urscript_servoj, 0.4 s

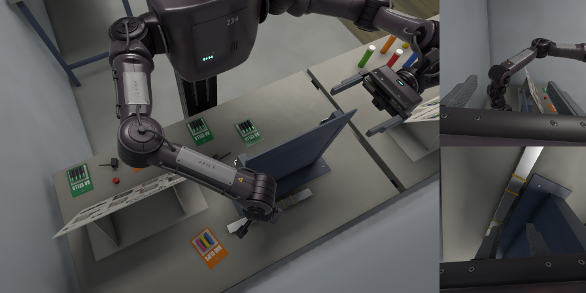R joints 92 19 -108 69 -65 25 25, 550 -48 940, -14 29 -95, -88 -47 -2, 42. L joints 64 60 -39 96 -51 55 -116, 515 135 1320, 0 -100 -7, -100 0 -4, 110. Torso joints 785. Base. Camera 689 -270 1828, -40 19 -90, 44 90 0
servoj([1.6024, 0.3307, -1.8901, 1.1983, -1.1374, 0.4310, 0.4293]) # right
rq_move(158) # right
servoj([1.1176, 1.0517, -0.6723, 1.6768, -0.8897, 0.9575, -2.0200]) # left
rq_move(0) # left
set_torso([0.785])
set_base([0.000, 0.000, 0.0000])

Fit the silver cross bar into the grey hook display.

servoj([1.4604, 0.3971, -1.8014, 1.2310, -1.0212, 0.2727, 0.6843]) # right
set_base([0.000, 0.000, -0.0001])
